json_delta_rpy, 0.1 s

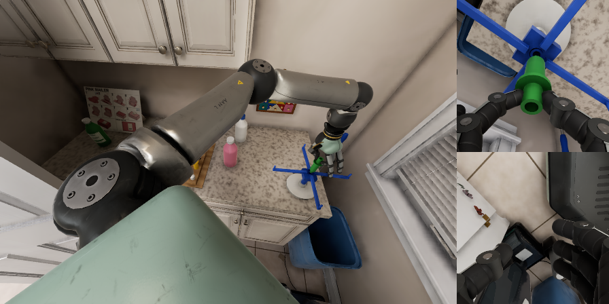R 60 -327 558, -1 0 -100, 0 100 0, 40, tips 0 -30 145, 23 28 146, 0 28 146, -23 28 146. L 684 65 1152, 14 -10 -99, 38 92 -4, 12, tips 0 15 144, 23 -79 145, 0 -15 146, -23 -78 145. Base. Head 45 48. Camera 111 54 1664, 47 47 -74, 70 -71 0

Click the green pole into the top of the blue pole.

{"left": {"grip": 0.00}}
